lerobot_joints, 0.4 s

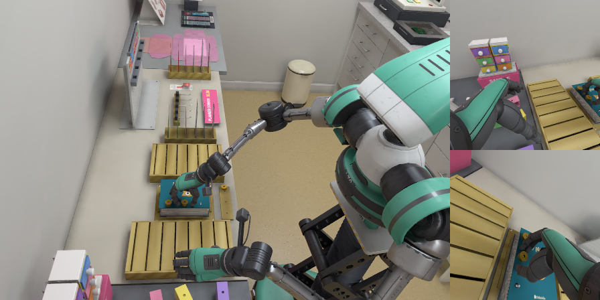R joints 55 42 -64 97 27 -77 70, 560 -188 35, -1 -1 -100, 95 -31 -1, 32, tips 15 23 124, 24 70 125, 7 71 125, -10 40 61, -22 40 56. L joints 31 24 -14 107 44 -77 37, 547 114 171, 1 -56 -83, -100 0 -1, 96, tips 15 12 123, 21 -106 124, 4 -106 125, -13 -107 122, -28 -104 102. Torso joints 301. Base. Camera 640 632 1001, -18 -73 -65, -98 16 9
{"right_j1.pos": 54.6, "right_j2.pos": 41.9, "right_j3.pos": -64.5, "right_j4.pos": 96.9, "right_j5.pos": 27.4, "right_j6.pos": -76.8, "right_j7.pos": 69.9, "right_grip.pos": 34, "right_thumb_x.pos": 15.0, "right_thumb_y.pos": 23.2, "right_thumb_z.pos": 124.0, "right_index_x.pos": 23.9, "right_index_y.pos": 69.6, "right_index_z.pos": 125.0, "right_middle_x.pos": 6.7, "right_middle_y.pos": 71.5, "right_middle_z.pos": 125.3, "right_ring_x.pos": -10.0, "right_ring_y.pos": 40.3, "right_ring_z.pos": 61.3, "right_little_x.pos": -21.5, "right_little_y.pos": 39.7, "right_little_z.pos": 55.6, "left_j1.pos": 30.8, "left_j2.pos": 23.9, "left_j3.pos": -13.7, "left_j4.pos": 107.3, "left_j5.pos": 44.1, "left_j6.pos": -77.4, "left_j7.pos": 37.2, "left_grip.pos": 100, "left_thumb_x.pos": 15.0, "left_thumb_y.pos": 12.0, "left_thumb_z.pos": 123.1, "left_index_x.pos": 21.1, "left_index_y.pos": -105.7, "left_index_z.pos": 124.2, "left_middle_x.pos": 4.0, "left_middle_y.pos": -106.2, "left_middle_z.pos": 125.3, "left_ring_x.pos": -12.6, "left_ring_y.pos": -106.9, "left_ring_z.pos": 121.5, "left_little_x.pos": -28.1, "left_little_y.pos": -104.4, "left_little_z.pos": 102.2, "t1.pos": 301.0, "forward.pos": 0.0, "left.pos": 0.0, "turn_left.pos": 0.0}

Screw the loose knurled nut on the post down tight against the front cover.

{"right_j1.pos": 58.8, "right_j2.pos": 51.2, "right_j3.pos": -68.1, "right_j4.pos": 92.9, "right_j5.pos": 59.8, "right_j6.pos": -49.2, "right_j7.pos": 14.7, "right_grip.pos": 33, "right_thumb_x.pos": 15.3, "right_thumb_y.pos": 23.7, "right_thumb_z.pos": 124.0, "right_index_x.pos": 24.5, "right_index_y.pos": 70.1, "right_index_z.pos": 125.0, "right_middle_x.pos": 5.9, "right_middle_y.pos": 70.8, "right_middle_z.pos": 125.3, "right_ring_x.pos": -10.0, "right_ring_y.pos": 40.2, "right_ring_z.pos": 63.7, "right_little_x.pos": -21.5, "right_little_y.pos": 39.7, "right_little_z.pos": 57.6, "left_j1.pos": 30.8, "left_j2.pos": 23.9, "left_j3.pos": -13.7, "left_j4.pos": 107.3, "left_j5.pos": 44.1, "left_j6.pos": -77.4, "left_j7.pos": 37.2, "left_grip.pos": 100, "left_thumb_x.pos": 15.0, "left_thumb_y.pos": 12.0, "left_thumb_z.pos": 123.1, "left_index_x.pos": 21.1, "left_index_y.pos": -105.7, "left_index_z.pos": 124.2, "left_middle_x.pos": 3.9, "left_middle_y.pos": -106.2, "left_middle_z.pos": 125.3, "left_ring_x.pos": -12.6, "left_ring_y.pos": -106.9, "left_ring_z.pos": 121.5, "left_little_x.pos": -28.1, "left_little_y.pos": -104.4, "left_little_z.pos": 102.2, "t1.pos": 301.0, "forward.pos": -0.1, "left.pos": -0.1, "turn_left.pos": 0.0}
